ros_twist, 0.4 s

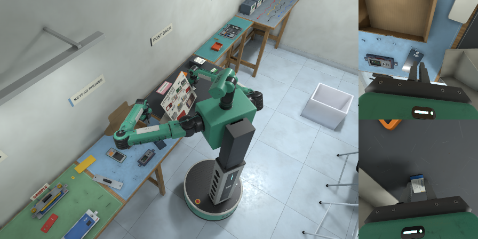R 752 -130 14, -1 0 -100, 30 -95 0, 34. L 422 429 153, -12 -6 -99, 51 -86 -1, 7. Base. Camera -702 619 1622, 57 -23 -79, -40 -92 -2

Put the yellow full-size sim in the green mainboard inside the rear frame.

right_twist: {linear: {x: -0.016, y: -0.040, z: 0.079}, angular: {x: -0.01, y: 0.01, z: 0.13}}
right_gripper: {position: 0.032}
left_twist: {linear: {x: 0.000, y: 0.000, z: 0.000}, angular: {x: 0.00, y: 0.00, z: 0.00}}
left_gripper: {position: 0.008}
cmd_vel: {linear: {x: 0.000, y: 0.000}, angular: {z: 0.000}}
